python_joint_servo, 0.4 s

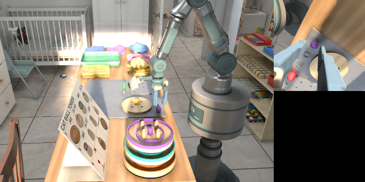R joints 8 24 135 0 20 82, 399 -52 64, 0 0 -100, 100 1 0, 39. Torso joints 170. Base. Camera 977 1077 823, -33 -82 -47, -93 37 1
arm.servo_j([0.138, 0.422, 2.362, -0.002, 0.358, 1.426])
arm.gripper.move(0.039)
torso.move(0.170)
base.move(0.000, 0.000, 0.000)

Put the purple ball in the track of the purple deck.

arm.servo_j([0.139, 0.436, 2.362, 0.004, 0.344, 1.419])
